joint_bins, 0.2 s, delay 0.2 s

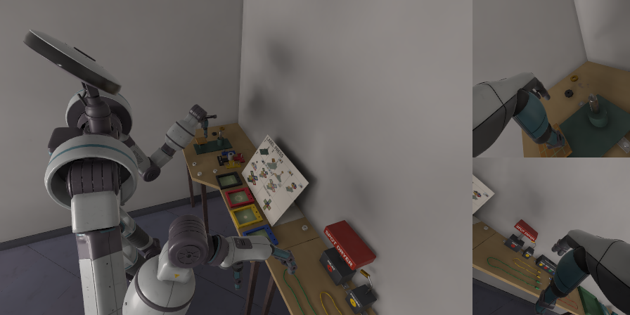R joints 0 43 55 141 50 -97 3, 396 -574 386, 27 -26 -93, 95 -11 30, 119, tips 21 -14 152, 30 130 154, 6 130 155. L joints 20 14 21 117 -23 -101 47, 542 569 124, 10 8 -99, -22 -97 -10, 62, tips 22 -1 153, 22 -112 154, 9 -54 93. Torso joints 555. Base. Camera 200 -827 1019, 30 72 -62, 93 -36 3

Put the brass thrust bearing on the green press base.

128 128 128 128 128 128 128 255 128 128 128 128 128 128 128 128 128 125 138 129 116 144 161 119 83 128 123 121 129 133 118 128 128 128 128 128 128 128
